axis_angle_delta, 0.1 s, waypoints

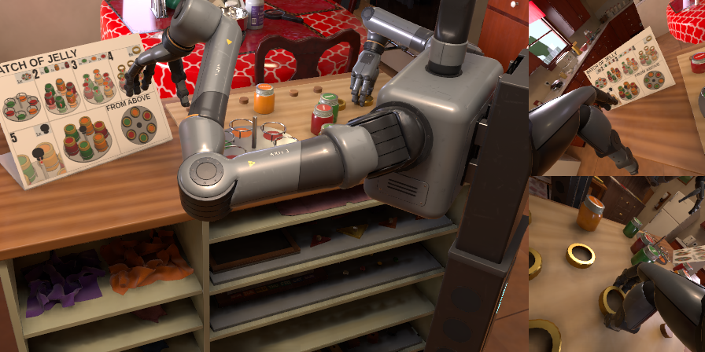R 413 -583 31, 0 -1 -100, 2 100 -1, 50, tips 16 17 124, 27 84 125, 6 83 125, -13 41 63. L 578 184 287, 0 0 -100, -100 0 0, 96, tips 17 13 122, 29 -106 123, 6 -107 125, -18 -107 121. Base. Camera -217 1118 870, 42 -73 -54, -85 -52 4

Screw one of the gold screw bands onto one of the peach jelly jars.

right position: 2.7 2.7 3.5; rotation: 1.00 0.06 0.08 0.4; gripper: 3.6; thumb: 0.3 2.8 -0.7; index: -0.1 -1.7 -0.2; middle: 0.0 -1.5 -0.3; ring: 0.0 0.0 -0.4
left position: 0.0 0.0 0.0
base: 0.0 0.0 0.0
